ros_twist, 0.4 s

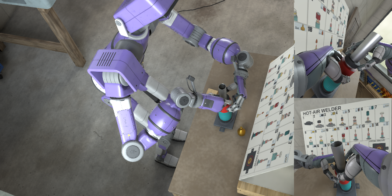R 431 -56 187, 16 62 -77, 97 -23 2, 29, tips 14 17 124, 15 77 126, 6 44 64, -10 41 57. L 436 -49 137, -59 -73 -34, -78 63 -1, 54, tips 15 -13 124, 24 -82 125, 6 -81 125, -10 -43 55. Base. Camera 709 -817 1527, -38 42 -82, 91 35 -23

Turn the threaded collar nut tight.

right_twist: {linear: {x: -0.004, y: -0.002, z: 0.003}, angular: {x: 0.02, y: -0.01, z: -1.38}}
right_gripper: {position: 0.015}
right_thumb: {thumb_x: 0.003, thumb_y: 0.001, thumb_z: 0.001}
right_index: {index_x: 0.000, index_y: 0.000, index_z: 0.000}
right_middle: {middle_x: 0.000, middle_y: 0.003, middle_z: -0.001}
right_ring: {ring_x: 0.000, ring_y: 0.005, ring_z: -0.003}
left_twist: {linear: {x: 0.000, y: 0.000, z: 0.000}, angular: {x: 0.00, y: 0.00, z: 0.00}}
left_gripper: {position: 0.039}
left_thumb: {thumb_x: 0.000, thumb_y: 0.000, thumb_z: 0.000}
left_index: {index_x: 0.000, index_y: 0.000, index_z: 0.000}
left_middle: {middle_x: 0.000, middle_y: 0.000, middle_z: 0.000}
left_ring: {ring_x: 0.000, ring_y: 0.000, ring_z: 0.000}
cmd_vel: {linear: {x: 0.000, y: 0.000}, angular: {z: 0.000}}
